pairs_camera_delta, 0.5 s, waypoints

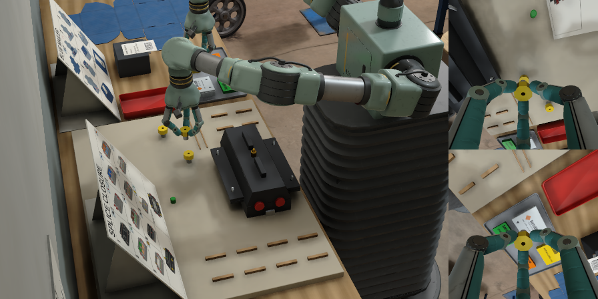R -72 -303 2177, 2 79 62, -71 -42 56, 24, tips 0 -19 146, 17 10 146, -18 10 146. L -106 -55 1869, 3 78 63, -90 28 -32, 24, tips 0 20 146, 17 -10 145, -18 -10 145. Base. Camera 1291, -2 -78 -62

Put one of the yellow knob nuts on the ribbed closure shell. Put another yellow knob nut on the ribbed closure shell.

R: position x=+102 y=+105 z=-125 rotation rx=+0.4 ry=+0.3 rz=+0.3 grip=-14 thumb thumb_x=+0 thumb_y=+7 thumb_z=-3 index index_x=-11 index_y=-6 index_z=-5 middle middle_x=+11 middle_y=-6 middle_z=-5 | L: position x=+107 y=+89 z=-76 rotation rx=+0.0 ry=+0.3 rz=+0.3 grip=-15 thumb thumb_x=+0 thumb_y=-6 thumb_z=-3 index index_x=-9 index_y=+4 index_z=-4 middle middle_x=+10 middle_y=+6 middle_z=-4 | base forward=+0 left=+0 turn_left=+0.0
